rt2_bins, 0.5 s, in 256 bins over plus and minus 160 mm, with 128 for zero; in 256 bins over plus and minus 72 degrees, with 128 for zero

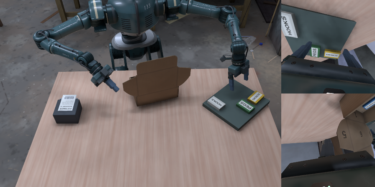R 494 -187 958, 60 57 -57, -68 73 1, 0. L 534 454 877, 22 12 -97, -45 89 1, 104. Base. Camera 1448 -194 1896, -69 9 -72, 20 98 -6

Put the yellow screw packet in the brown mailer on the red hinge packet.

0 128 128 128 128 128 128 255 178 184 122 129 123 136 13 128 128 128
